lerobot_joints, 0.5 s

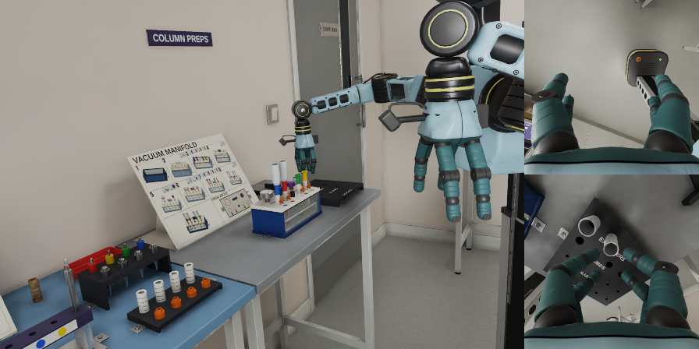R joints 110 79 -119 87 -85 81 -96, 447 -496 105, -1 0 -100, 21 -98 -1, 29, tips 19 -23 131, 19 23 131, -19 22 131, -19 -23 131. L joints 114 104 -84 127 -77 116 -64, 291 417 266, 0 0 -100, 0 -100 0, 112, tips 19 66 131, 19 -66 131, -19 -66 131, -19 66 131. Torso joints 732. Base. Camera 510 972 451, 7 -97 -23, -99 -5 -9
{"right_j1.pos": 110.2, "right_j2.pos": 79.2, "right_j3.pos": -119.4, "right_j4.pos": 86.6, "right_j5.pos": -85.4, "right_j6.pos": 81.0, "right_j7.pos": -96.1, "right_grip.pos": 26, "right_thumb_x.pos": 18.6, "right_thumb_y.pos": -22.6, "right_thumb_z.pos": 131.1, "right_index_x.pos": 18.6, "right_index_y.pos": 22.5, "right_index_z.pos": 130.7, "right_middle_x.pos": -18.6, "right_middle_y.pos": 22.3, "right_middle_z.pos": 131.1, "right_ring_x.pos": -18.6, "right_ring_y.pos": -22.7, "right_ring_z.pos": 130.7, "left_j1.pos": 113.6, "left_j2.pos": 104.0, "left_j3.pos": -84.5, "left_j4.pos": 126.7, "left_j5.pos": -76.7, "left_j6.pos": 116.0, "left_j7.pos": -64.4, "left_grip.pos": 100, "left_thumb_x.pos": 18.6, "left_thumb_y.pos": 66.1, "left_thumb_z.pos": 131.1, "left_index_x.pos": 18.6, "left_index_y.pos": -66.1, "left_index_z.pos": 131.0, "left_middle_x.pos": -18.6, "left_middle_y.pos": -66.1, "left_middle_z.pos": 131.0, "left_ring_x.pos": -18.6, "left_ring_y.pos": 66.1, "left_ring_z.pos": 131.0, "t1.pos": 732.1, "forward.pos": 0.0, "left.pos": 0.0, "turn_left.pos": 0.0}

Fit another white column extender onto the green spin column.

{"right_j1.pos": 108.2, "right_j2.pos": 78.9, "right_j3.pos": -120.9, "right_j4.pos": 86.7, "right_j5.pos": -85.7, "right_j6.pos": 77.2, "right_j7.pos": -95.9, "right_grip.pos": 26, "right_thumb_x.pos": 18.6, "right_thumb_y.pos": -22.6, "right_thumb_z.pos": 131.1, "right_index_x.pos": 18.6, "right_index_y.pos": 22.2, "right_index_z.pos": 130.7, "right_middle_x.pos": -18.6, "right_middle_y.pos": 22.5, "right_middle_z.pos": 131.2, "right_ring_x.pos": -18.6, "right_ring_y.pos": -22.8, "right_ring_z.pos": 130.6, "left_j1.pos": 113.6, "left_j2.pos": 104.0, "left_j3.pos": -84.5, "left_j4.pos": 126.7, "left_j5.pos": -76.7, "left_j6.pos": 116.0, "left_j7.pos": -64.4, "left_grip.pos": 100, "left_thumb_x.pos": 18.6, "left_thumb_y.pos": 66.1, "left_thumb_z.pos": 131.0, "left_index_x.pos": 18.6, "left_index_y.pos": -66.1, "left_index_z.pos": 131.0, "left_middle_x.pos": -18.6, "left_middle_y.pos": -66.1, "left_middle_z.pos": 131.0, "left_ring_x.pos": -18.6, "left_ring_y.pos": 66.1, "left_ring_z.pos": 131.0, "t1.pos": 732.2, "forward.pos": 0.2, "left.pos": -0.2, "turn_left.pos": 0.0}
